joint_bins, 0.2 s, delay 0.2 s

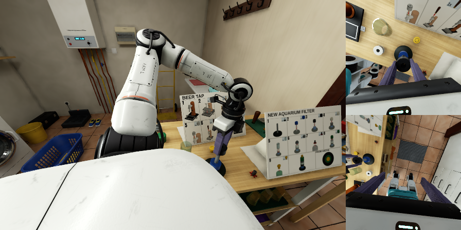R joints 137 3 -98 75 136 -97 72, 370 41 373, 0 0 -100, 0 -100 0, 128. L joints -18 121 11 119 -67 68 -32, 366 369 141, 0 0 -100, 90 43 0, 45. Torso joints 392. Base. Head 77 32. Camera 91 87 523, 20 82 -54, 97 -23 0

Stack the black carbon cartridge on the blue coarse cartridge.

128 128 128 128 128 128 128 255 110 128 127 129 116 111 134 81 128 128 128 128 128 128
